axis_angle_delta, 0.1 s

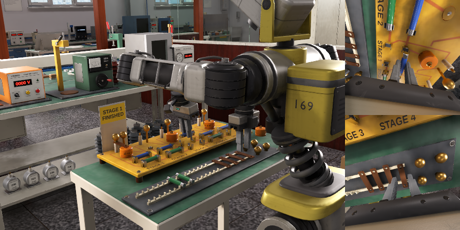R 263 -133 40, 0 0 -100, 0 -100 0, 28. L 452 -45 66, 0 -17 -98, 100 1 0, 12. Base. Camera -460 820 483, 73 -63 -27, -66 -75 -3

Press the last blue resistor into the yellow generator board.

right position: 0.0 0.0 -1.3; rotation: 0.00 0.89 0.45 0.1
left position: -0.1 0.0 -1.1; rotation: -0.10 0.43 -0.90 0.2; gripper: 0.0
base: 0.0 0.0 0.0
